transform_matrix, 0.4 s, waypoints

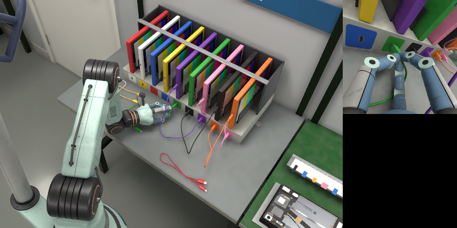R 553 129 41, 88 -45 -18, -45 -89 3, 0, tips 0 -7 146, 7 3 147, -7 3 147. Base. Camera -176 -458 1205, 48 38 -79, 61 -79 -1
matrix: 0.173 -0.450 0.876 0.553 -0.056 -0.892 -0.448 0.129 0.983 0.028 -0.180 0.041; gripper: 0.000; thumb: 0.000 -0.007 0.146; index: 0.007 0.003 0.147; middle: -0.007 0.003 0.147
base: 0.000 0.000 0.000

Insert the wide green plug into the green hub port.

matrix: 0.173 -0.450 0.876 0.557 -0.056 -0.893 -0.447 0.128 0.983 0.028 -0.180 0.043; thumb: 0.000 -0.003 0.143; index: -0.002 -0.001 0.142; middle: 0.002 -0.001 0.142
